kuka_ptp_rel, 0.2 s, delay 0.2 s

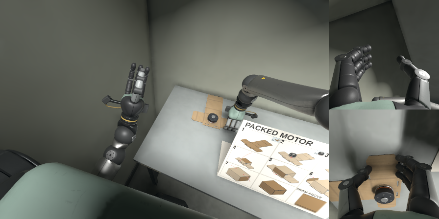R joints 88 18 -124 56 -60 17 -45, 648 -222 18, -1 -1 -100, -100 4 1, 56, tips 0 -38 144, 23 34 147, 0 35 146, -23 35 146. L joints -22 10 -6 134 2 35 150, 438 192 439, 55 -15 82, -78 -45 44, 60, tips 0 40 145, 23 -38 147, 0 -38 147, -23 -38 147. Torso joints 786. Base. Camera 125 22 687, 60 18 -78, 28 -96 0

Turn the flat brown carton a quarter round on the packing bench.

R: PTP_REL {A1 0.54, A2 0.81, A3 0.44, A4 2.00, A5 -0.14, A6 -1.06, A7 0.78}
R: GRIP(40.9)
L: PTP_REL {A1 -0.77, A2 0.11, A3 0.25, A4 0.67, A5 0.09, A6 0.33, A7 0.19}
L: GRIP(58.7)
SET_base({forward -18.1, left 4.0, turn_left 1.44})
